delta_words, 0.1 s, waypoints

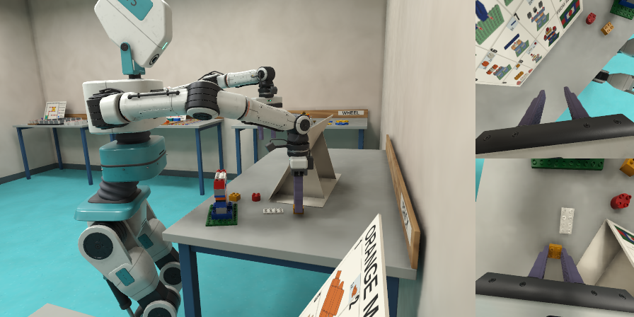R 172 381 959, 0 100 0, 12 0 99, 30. L 117 223 1385, 0 100 0, -91 0 -41, 48. Base. Camera 411, -1 22 97, 100 5 0

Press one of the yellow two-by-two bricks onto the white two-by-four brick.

R left 36 up 60 away 1 ccw 1 close 30 L right 0 tipaway 0 B500500500
